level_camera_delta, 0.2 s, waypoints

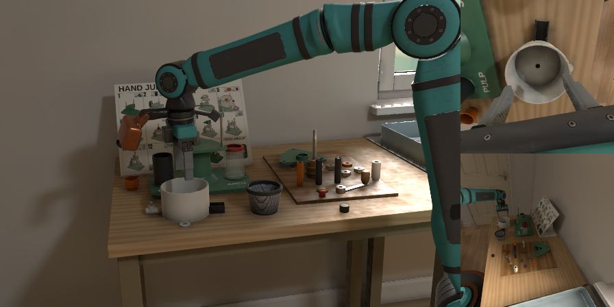R -126 390 1169, 1 100 0, 35 0 -94, 78. Camera 505, -1 29 96, 100 3 0

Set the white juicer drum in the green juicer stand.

R499507498500500500500
